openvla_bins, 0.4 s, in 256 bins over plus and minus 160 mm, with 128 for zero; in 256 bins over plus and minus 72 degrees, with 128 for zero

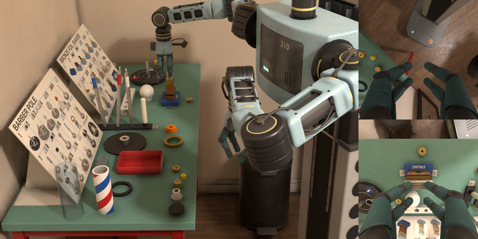R -53 -189 2027, 5 88 47, -4 47 -88, 22, tips 19 -19 131, 19 19 131, -19 19 131, -19 -19 131. L 166 91 1412, 5 88 47, 75 27 -60, 22, tips 19 19 131, 19 -20 131, -19 -19 131, -19 19 131. Base. Camera 906, -5 -88 -47

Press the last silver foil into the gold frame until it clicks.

129 133 131 128 128 128 50 128 128 128 128 128 128 128 128 128 128 128 128 128 128 127 128 128 128 51 128 128 128 128 128 128 128 128 128 128 128 128 128 128 128
